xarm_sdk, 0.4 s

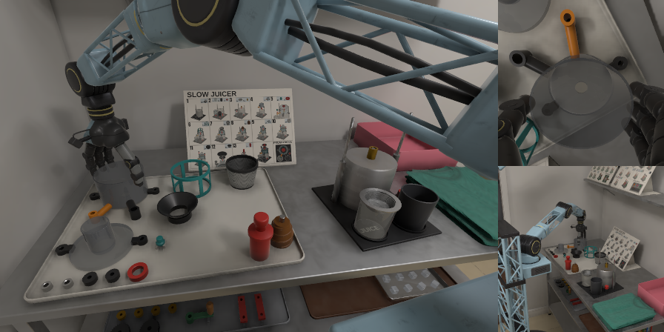R 810 531 91, 0 0 -100, 69 73 0, 135, tips 0 -79 175, 30 76 178, 0 79 177, -30 76 178. Camera 83 333 500, 83 -24 -51, -28 -96 1
arm.set_servo_cartesian([809.6, 530.7, 91.0, -179.9, -0.1, 136.5])
arm.set_gripper_position(752)
arm.move_thumb(0.0, -79.5, 175.5)
arm.move_index(30.3, 76.2, 177.9)
arm.move_middle(0.0, 78.6, 177.1)
arm.move_ring(-30.3, 76.2, 177.9)

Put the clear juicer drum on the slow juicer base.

arm.set_servo_cartesian([809.8, 530.8, 90.4, -179.9, -0.1, 136.5])
arm.set_gripper_position(654)
arm.move_thumb(0.0, -51.8, 180.8)
arm.move_index(30.3, 59.0, 180.5)
arm.move_middle(0.0, 58.9, 180.8)
arm.move_ring(-30.3, 59.5, 180.3)
